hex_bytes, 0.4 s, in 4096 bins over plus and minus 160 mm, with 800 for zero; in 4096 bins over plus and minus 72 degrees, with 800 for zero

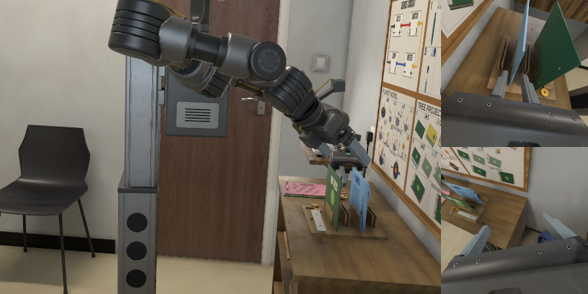R 278 229 1055, 68 66 31, 47 -7 -88, 110. L 455 445 1620, -3 57 -82, -100 0 4, 28. Base. Camera 544, 1 21 98, 100 -5 0

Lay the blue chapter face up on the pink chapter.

8008008008008008000007FD8038FF800800800BDB800800800
